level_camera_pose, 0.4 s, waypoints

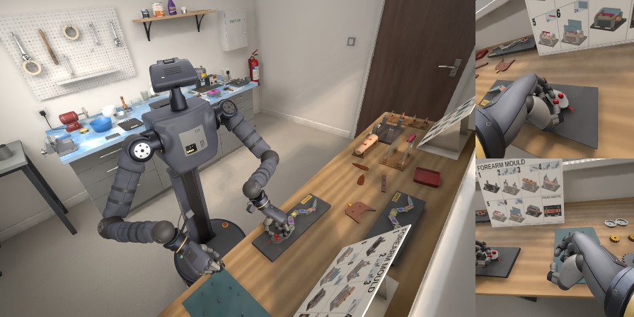R -126 733 459, 58 75 32, 48 0 -88, 6, tips 17 32 107, 18 62 108, 7 43 74, -10 40 66, -21 39 60. L 86 799 590, -5 96 -26, -97 2 25, 8, tips 19 -30 107, 18 -61 108, 6 -45 65, -10 -42 57, -22 -41 52. Base. Camera 824, -5 56 82, 100 9 0
R469683365558575532548500412006t500500500i500500500m500500500r500500500l500500500 L521700398495596474403502525008t500500500i500500500m500500500r500500500l500500500 B500500500

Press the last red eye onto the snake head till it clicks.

Rr500500499 L521700398495596474403502525006t499498500i500500499m500501508r501503507l501502506
